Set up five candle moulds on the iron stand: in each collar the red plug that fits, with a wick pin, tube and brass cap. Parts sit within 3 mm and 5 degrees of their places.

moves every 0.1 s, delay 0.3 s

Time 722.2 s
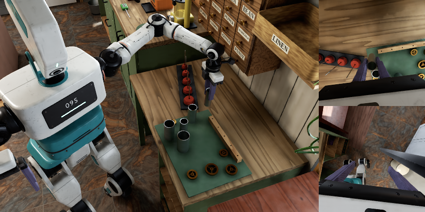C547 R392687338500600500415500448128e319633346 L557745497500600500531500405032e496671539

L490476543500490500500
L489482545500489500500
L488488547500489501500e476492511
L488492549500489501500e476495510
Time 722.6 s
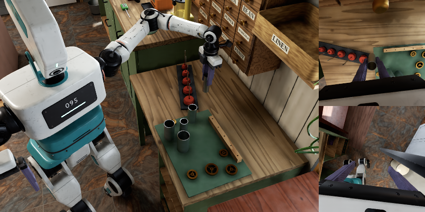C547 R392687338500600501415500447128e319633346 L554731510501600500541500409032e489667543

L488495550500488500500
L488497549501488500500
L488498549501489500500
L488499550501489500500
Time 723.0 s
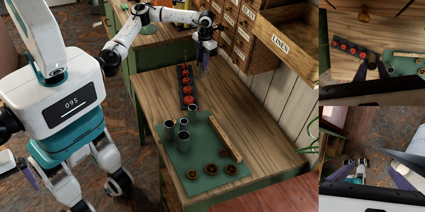C547 R392687338500600501415500448128e319633346 L550726531500600500556500417032e478663548

L488500550501488500500
L488501549501488500500e492502503
L488501549500489500500
L488500549500489500500
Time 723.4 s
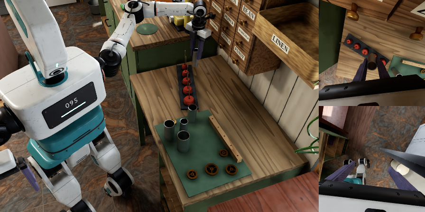C547 R392687338500600501415500448128e319634346 L545726553500600500570500428032e470660551

L488500548501489500500
L489500545501489500500
L491500539501491500500
L493501532501493500500
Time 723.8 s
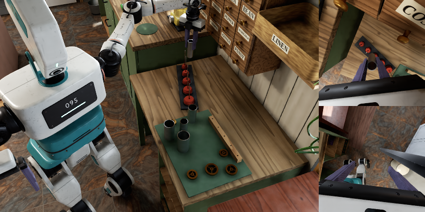C547 R392687338500600501415500448128e319634346 L540726574500600499581499442032e468661552

L495501522501495500500
L496500514501496500500
L498499507
hold
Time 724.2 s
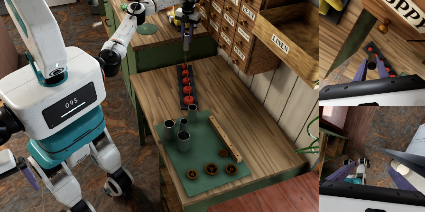C547 R392687338500600501415500447128e319634346 L536726590500600499588499452032e472663551

hold
L502509501
L503518502
L503529501
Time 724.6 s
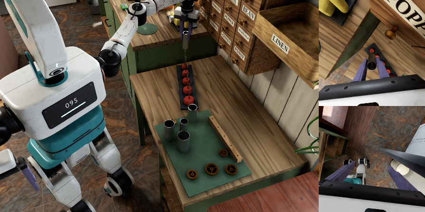C547 R392687338500600501415500447128e319633346 L536726593500600500589500454032e473663550

L501536500
L501540499
L500540500e501519502
L500536500e502517501
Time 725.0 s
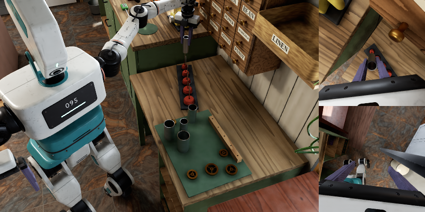C547 R392687338500600501415500447128e319633346 L536736593500600500589500455032e474666551

L500529501501500500500e501513500
L500520500
L500513500
L500509500500497500500
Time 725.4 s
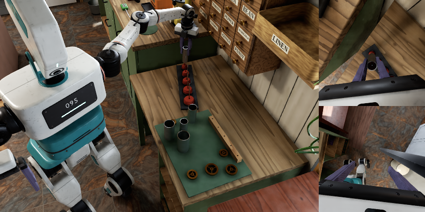C547 R392687338500600501415500448128e319634346 L537753593500600500589500454032e475674551

L500508500500494500500
L500507500500493500500
L500507500500494500500
L500504500500496500500
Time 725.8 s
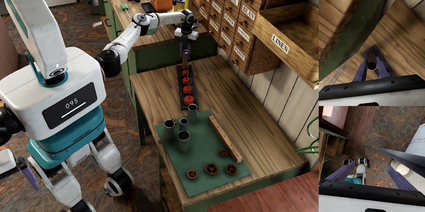C547 R392687338500600501415500448128e319634346 L537759593500600501590500457032e475677551

hold
hold
L500502500500500500515
hold
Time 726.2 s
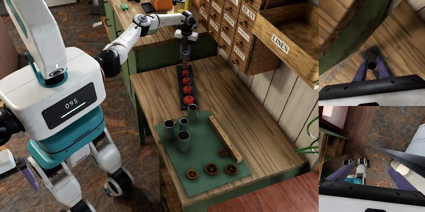C547 R392687338500600501415500447128e319634346 L536760593500600501593500464032e476678551

hold
hold
hold
hold
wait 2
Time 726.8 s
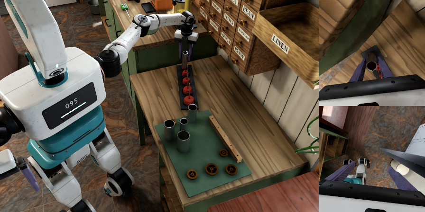C547 R392687338500600501415500447128e319634346 L537761593500600501593500464047e476678551

hold
hold
hold
L499501501
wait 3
L500490500500500500506
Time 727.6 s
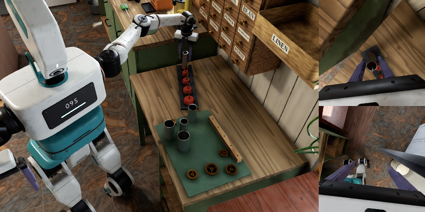C547 R392687338500600500415500448128e319634346 L536761593500600501593500464047e476678551

L500479500
L500468499
L500460497
L499459490500501500500
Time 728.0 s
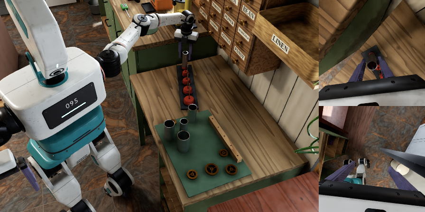C547 R392687338500600500415500447128e319634346 L536758593500600501593500464047e476677551

L498463480499502500500e483483504
L498471465499503500500e476485505
L497480454500503500500e474486505
L496489448500504500500
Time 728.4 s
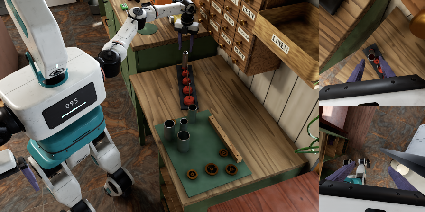C547 R392687338500600500415500447128e319634346 L536741590500600501593500463053e472669552

L496496446499505500500
L496501446499505501500
L496504446499504501500
L496505446498504500500
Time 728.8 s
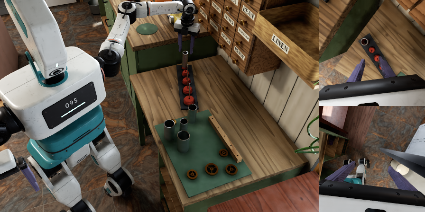C547 R392687338500600500415500447128e319633346 L534734571501600502591500458053e461663554

L496506445498504500500e499500500
L496507445499504500500e504503500
L497507446499505500500
L496507446499505501500
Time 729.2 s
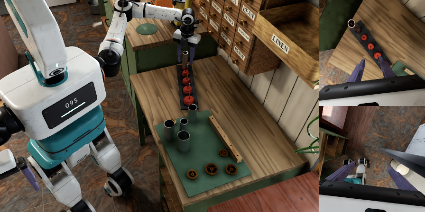C547 R392687338500600500415500448128e319633346 L532735547500600501588500452053e457660554

L496507446499504501500
L497507446499504500500
L496507447499505500500
L496507447499505500500e527509494
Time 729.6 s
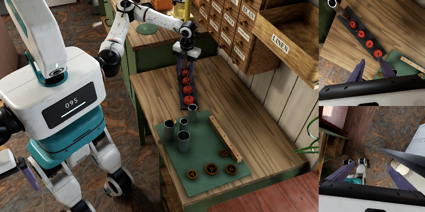C547 R392687338500600500415500448128e319633346 L530738524500600501584501446053e461660553

L496508447499504500500e531512492
L496509447499504500500
L496510447499505500500
L497512449499505500500
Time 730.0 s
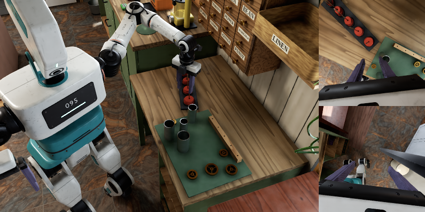C547 R392687338500600500415500448128e319634346 L528741501500600501581500441053e471662551

L497513452499504500500
L497514459500503500500
L497513468500502500500
L498513479499502500500
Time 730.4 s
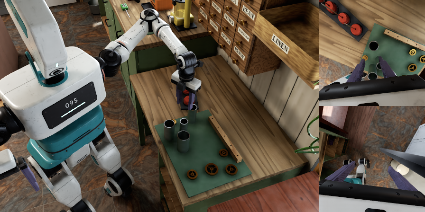C547 R392687338500600500415500447128e319633346 L526746478500600501577500436053e488668544

L499511489
L500506496
hold
hold
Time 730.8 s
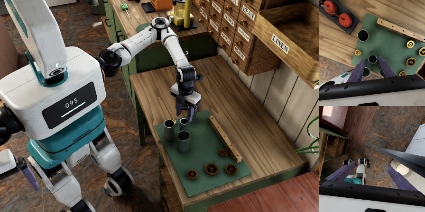C547 R392687338500600500415500447128e319633346 L524752466500600501574500433053e499674536

L500510500
L500520500
L501526501
L501527500
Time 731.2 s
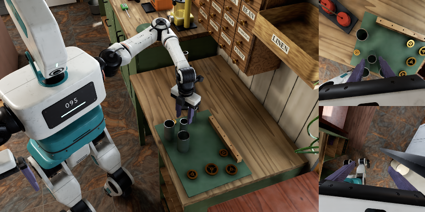C547 R392687338500600500415500448128e319633346 L525753465500600500574500433053e500674535

L500523500
L500516500
L500508500
hold
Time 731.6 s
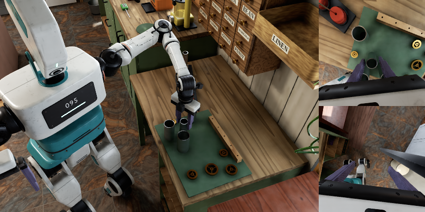C547 R392687338500600501415500448128e319633346 L525764465500600500574500433053e501676534

hold
L500500500500500500478
hold
hold
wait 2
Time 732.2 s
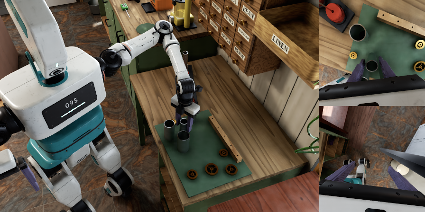C547 R392687338500600501415500447128e319633346 L525767465500600500574500433053e502676533

hold
L500498500
L500491500500500500491
L500482500
L500473500
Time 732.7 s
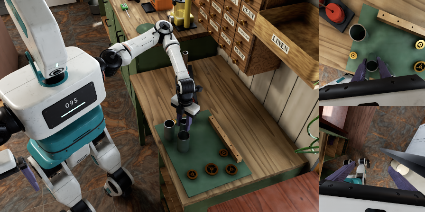C547 R392687338500600501415500447128e319633346 L525767465500600500574500433038e502677533

L500468500
L500472500
L500480500
L500489500
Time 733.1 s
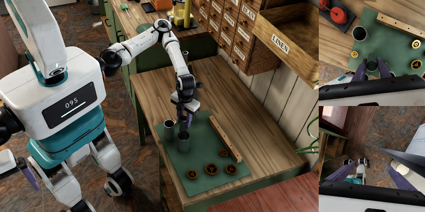C547 R392687338500600500415500448128e319633346 L525760465500600500574500433038e501675534

hold
hold
hold
L500491501
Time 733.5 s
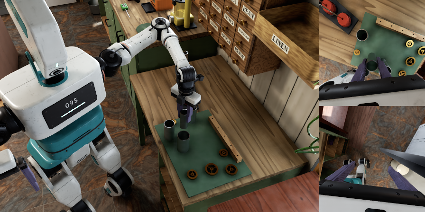C547 R392687338500600500415500448128e319633346 L525751465500600500574500433038e499674535

L501481503
L501472509
L501467518e486495511
L502467529e478493516
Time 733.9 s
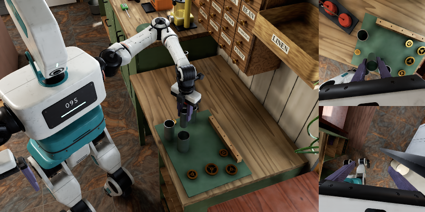C547 R392687338500600500415500447128e319633346 L525748466500600500574500433038e499674536

L503471538e471489519
L503477545e466489520
L504483548
L504488549
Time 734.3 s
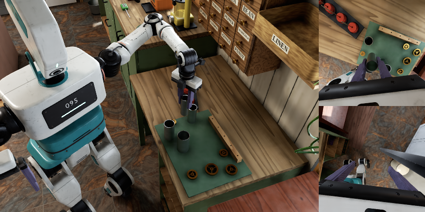C547 R392687338500600501415500448128e319634346 L526735475500600500574500433038e493671541

L504491551
L504494551
L504496551
L504498551e477499506
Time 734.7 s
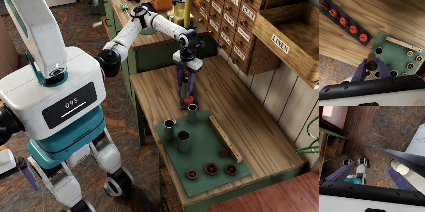C547 R392687338500600501415500448128e319634346 L528728496500600500574500433038e477666549

L504499551e480502505
L504500552
L504500552
L504500551
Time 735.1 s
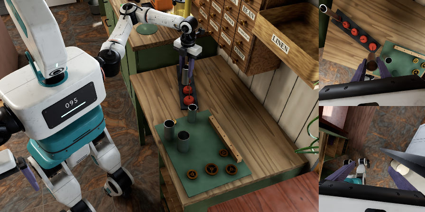C547 R392687338500600501415500447128e319633346 L530726519500600499574500433038e465664553

L504500551
L504500551
L504500551e502502500
L505500549e506505500
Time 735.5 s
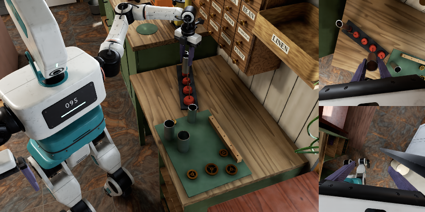C547 R392687338500600501415500448128e319634346 L532726541500600499574500433038e459664555

L504501547
L504501540
L503500532
L503500523
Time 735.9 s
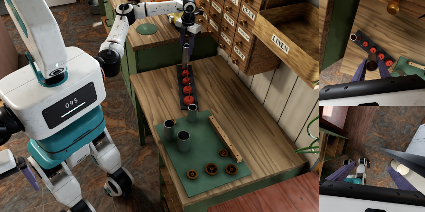C547 R392686338500600501415500447128e319634346 L534726563500600499574500433038e459665555

L502500515
L501500507
hold
L500499500
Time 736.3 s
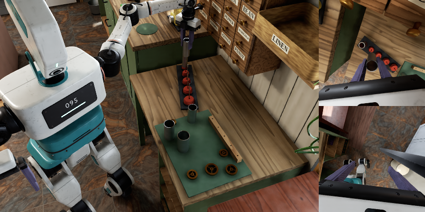C547 R392687338500600501415500447128e319634346 L535727576500600500574500433038e464666554

L500499500
L501501500
L502508500
L503517500
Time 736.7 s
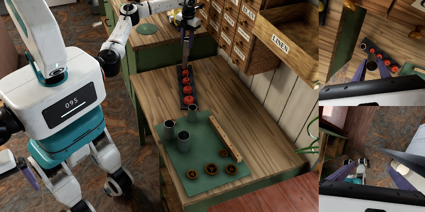C547 R392687338500600501415500448128e319633346 L536727577500600500574500433038e464665554

L503528500
L501536500
L500540500e500517502
L500540500
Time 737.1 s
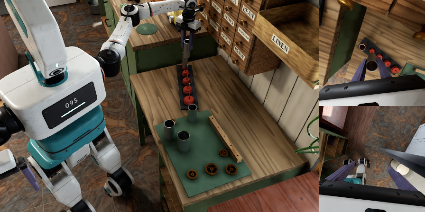C547 R392687338500600501415500447128e319633346 L537732577500600500574500433038e465667554

L500536500
L500529500
L500520500
L500513500
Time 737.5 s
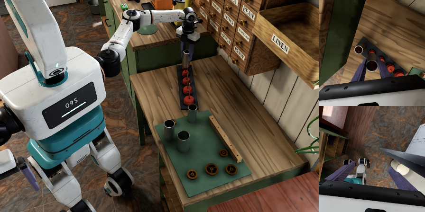C547 R392687338500600501415500448128e319634346 L537750577500600500574500433038e465673554

L500510500500497500500
L500508500500494500500
L500507500500493500500
L500506500500494500500
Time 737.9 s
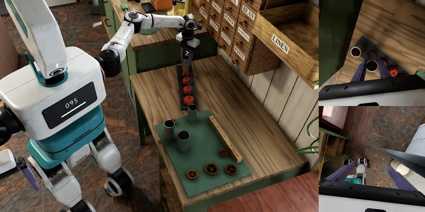C547 R392687338500600501415500448128e319634346 L537758577500600500575500433038e466676554

L500504500500496500500
hold
hold
L500502501500500500515
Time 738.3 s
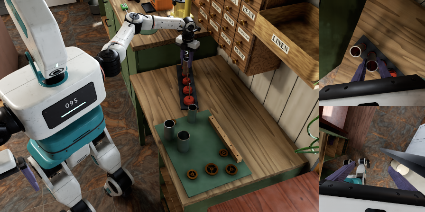C547 R392687338500600501415500447128e319634346 L537761577500600500580500441038e467677554

hold
hold
L500502500
hold
hold
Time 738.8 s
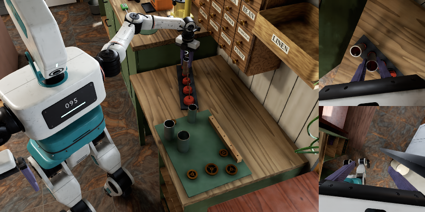C547 R392687338500600501415500447128e319634346 L537761577500600500581500441046e467677554

hold
L500490500500500500506
L500479500
L499468500e495492501
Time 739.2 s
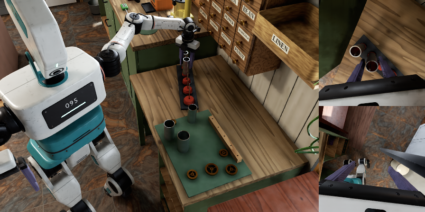C547 R392687338500600501415500448128e319634346 L537761577500600500581500441053e467677554

L499462499
L500463495500501500500
L500469487
L501478472500503500500
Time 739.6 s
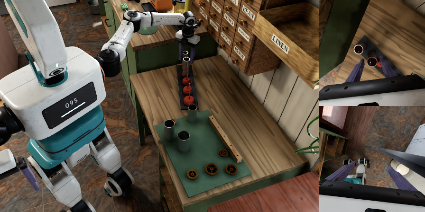C547 R392686338500600500415500447128e319633346 L537751577500600500581500441059e466674554

L501487459500505501500
L501494450499506501500e495500501
L501498446499506500500
L502500446499507500500
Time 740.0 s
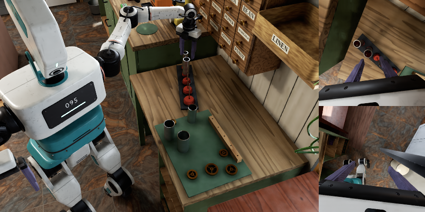C547 R392687338500600500415500447128e319633346 L537739568501600501579500438059e463669555

L501501445499507500500
L501502444499506500500
L501502445499506501500e514503497
L502502446499507501500e518504496
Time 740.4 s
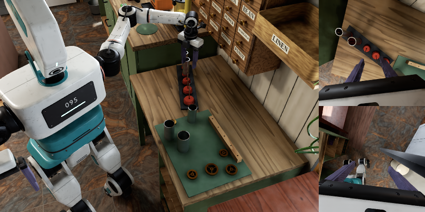C547 R392687338500600500415500447128e319633346 L537738545500600501572500431059e462668555

L502502445500507500500e522503494
L501504445500506500500e526503492
L501508446499506500500e527505491
L502512448499506500500e529506489
